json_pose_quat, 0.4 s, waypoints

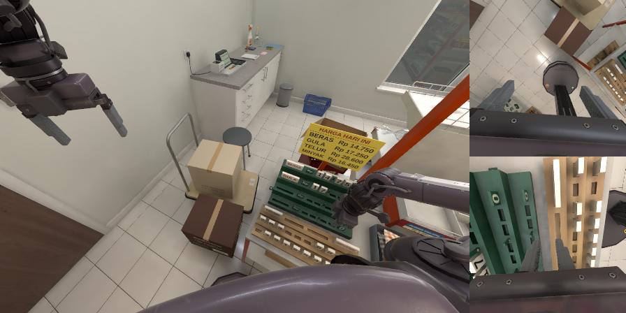R 263 -479 170, 0 0 -100, -76 65 0, 26. L 475 227 596, 0 0 -100, 0 -100 0, 110. Base. Head -14 48. Camera 132 -21 828, 65 -16 -74, -24 -97 0
{"right": {"position": [0.263, -0.479, 0.170], "rotation": [0.001, 0.416, -0.909, 0.001], "gripper": 0.026}, "left": {"position": [0.475, 0.227, 0.596], "rotation": [0.000, -1.000, 0.000, 0.002], "gripper": 0.110}, "base": [0.000, 0.000, 0.000], "head": [-0.239, 0.836]}

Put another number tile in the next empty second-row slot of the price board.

{"right": {"position": [0.157, -0.431, 0.126], "rotation": [0.000, 0.416, -0.909, -0.001]}, "left": {"position": [0.474, 0.227, 0.596], "rotation": [0.000, -1.000, -0.001, 0.001]}}
